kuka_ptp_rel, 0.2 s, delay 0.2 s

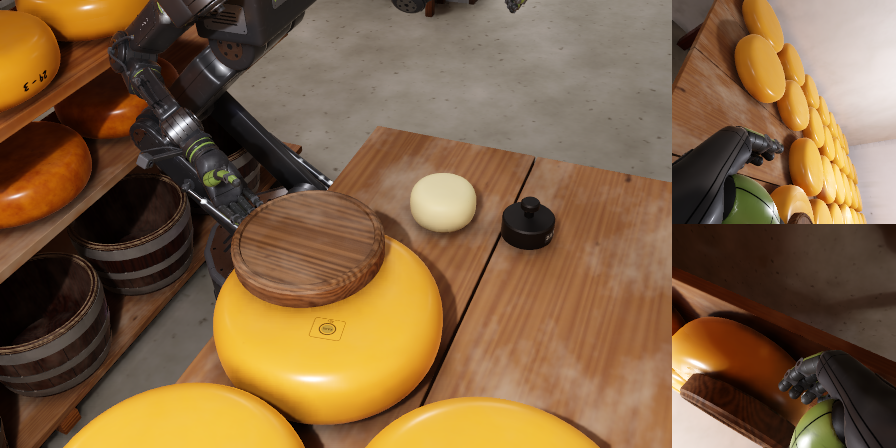R joints -55 -7 39 134 51 -19 155, 220 -456 136, 88 -39 25, 23 -10 -97, 60, tips 15 10 124, 21 85 126, 4 84 125, -12 85 122, -27 87 109. L joints 37 26 -15 106 -100 60 -95, 519 53 380, -9 -99 9, -90 12 41, 96, tips 15 12 123, 21 -106 124, 4 -106 125, -13 -107 122, -28 -104 102. Torso joints 316. Camera 856 -1217 883, -39 66 -64, 89 44 -8

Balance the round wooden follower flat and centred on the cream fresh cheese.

R: PTP_REL {A1 3.61, A2 2.32, A3 0.34, A4 -0.72, A5 -5.43, A6 -2.82, A7 5.52}
R: GRIP(60.1)
L: PTP_REL {A1 -0.07, A2 0.01, A3 0.02, A4 0.02, A5 0.02, A6 -0.02, A7 -0.05}
